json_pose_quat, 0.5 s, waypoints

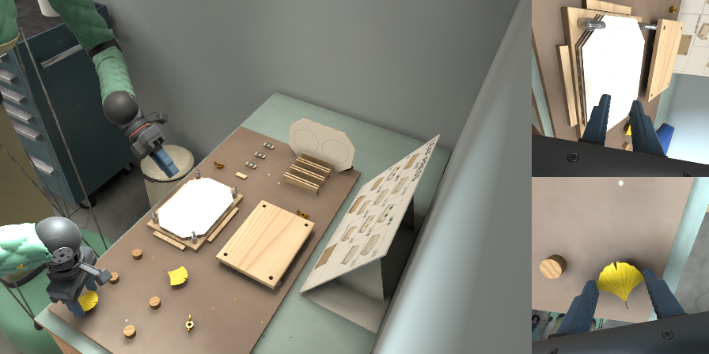R 609 -202 38, 0 0 -100, 39 -92 0, 54. L 568 158 119, 76 -7 -65, 63 -17 76, 24. Base. Camera 1178 -439 888, -35 64 -69, 86 51 3
{"right": {"position": [0.609, -0.202, 0.038], "rotation": [0.000, -0.979, -0.202, 0.000], "gripper": 0.054}, "left": {"position": [0.568, 0.158, 0.119], "rotation": [0.295, 0.703, 0.574, 0.300], "gripper": 0.024}, "base": [0.000, 0.000, 0.000]}

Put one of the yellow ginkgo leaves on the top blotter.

{"right": {"position": [0.613, -0.166, 0.087], "rotation": [0.001, -0.983, -0.184, -0.001], "gripper": 0.051}, "left": {"position": [0.634, 0.238, 0.165], "rotation": [0.231, 0.829, 0.451, 0.236]}}
